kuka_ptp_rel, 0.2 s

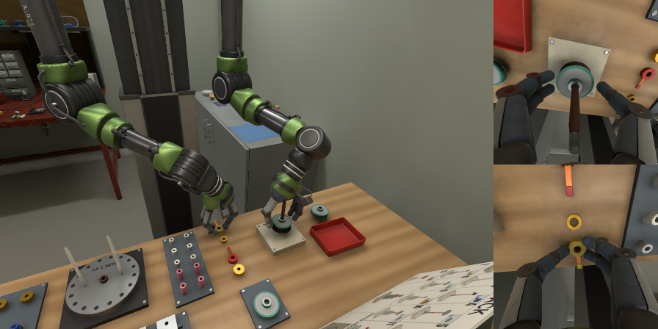R joints -46 -5 79 36 -49 118, 304 84 23, 0 0 -100, 0 -100 0, 19, tips 0 -18 146, 12 18 147, -12 18 146. L joints 17 -8 92 39 -92 77, 393 242 76, 0 0 -100, 9 -100 0, 63, tips 0 41 146, 12 -39 147, -12 -40 147. Torso joints 830. Base. Camera 821 -75 561, -78 37 -51, 41 91 3

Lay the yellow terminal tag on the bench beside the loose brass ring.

R: PTP_REL {A1 0.01, A2 -0.04, A3 -0.11, A4 0.09, A5 0.12, A6 -0.14}
R: GRIP(3.8)
L: PTP_REL {A1 0.08, A2 0.02, A3 -0.03, A4 -0.01, A5 -0.04, A6 -0.07}
L: GRIP(64.3)
